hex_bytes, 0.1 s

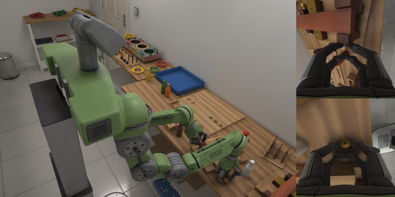R 427 945 624, 2 100 -8, -96 -1 -28, 20, tips 18 -19 146, 18 17 146, -18 6 142, -18 -7 142. L 318 866 803, 49 86 15, -82 51 -26, 8, tips 18 12 145, 18 -12 145, -18 -6 145, -18 4 145. Base. Camera 961, 2 59 80, 100 -4 0

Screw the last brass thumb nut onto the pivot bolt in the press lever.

80A8057767FE7EA800F50800800800800800800800800800800800800800800800800800800FFF800800800800800800800800800800800800800800800
